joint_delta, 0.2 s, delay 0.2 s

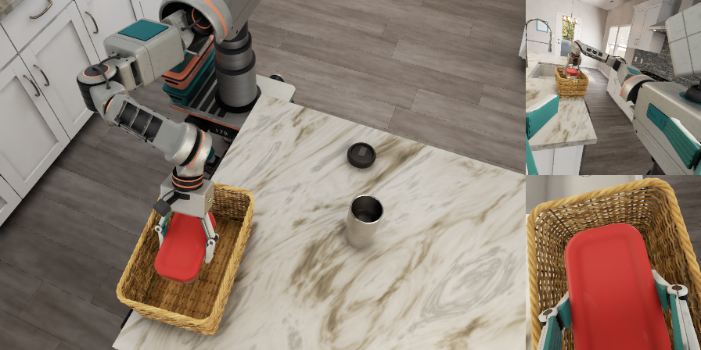R joints 48 105 -35 83 -140 109 29, 357 -876 1067, 6 -44 -90, -99 -14 0, 95. L joints 61 20 -7 110 -87 106 -53, 392 98 1287, -38 -92 -7, -92 38 0, 144. Torso joints 246. Camera 720 -1203 2049, -24 49 -84, 91 40 -3

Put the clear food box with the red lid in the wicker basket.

R540466341447563325575490 L500500501500501500500500
